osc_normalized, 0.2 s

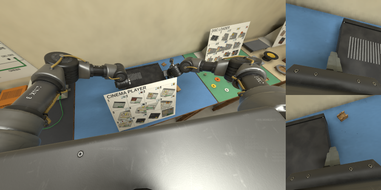R 636 -291 55, 58 6 -81, 11 -99 1, 0. L 596 72 55, 58 8 -81, 12 -99 -2, 0. Base. Camera 115 -11 701, 47 -8 -88, -17 -99 0

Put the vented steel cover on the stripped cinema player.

[0.002, 0.000, -0.026, 0.000, 0.000, 0.000, 1.00, 0.001, 0.000, -0.023, 0.000, 0.000, 0.000, 1.00, 0.000, 0.000, 0.000]
